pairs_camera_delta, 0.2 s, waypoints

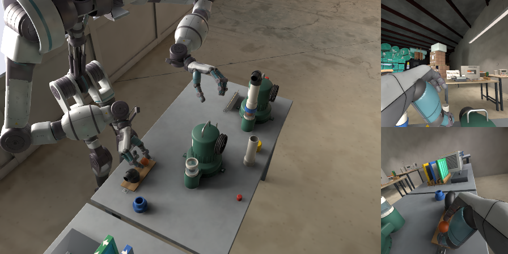R -211 151 1401, 65 71 29, -41 64 -65, 20, tips 22 31 154, 23 87 155, 8 54 93. L 89 -137 1315, 26 96 -6, -82 25 51, 70, tips 21 -13 153, 33 -103 154, 9 -103 154. Base. Camera 1125, 1 -72 -70

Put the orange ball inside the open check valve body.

R: position x=+0 y=+0 z=+0 grip=-18 thumb thumb_x=+0 thumb_y=-1 thumb_z=+0 index index_x=+1 index_y=-11 index_z=+0 middle middle_x=+0 middle_y=+0 middle_z=+0 | L: grip=+1 thumb thumb_x=+0 thumb_y=+0 thumb_z=+0 index index_x=+0 index_y=+0 index_z=+0 middle middle_x=+0 middle_y=+0 middle_z=+0
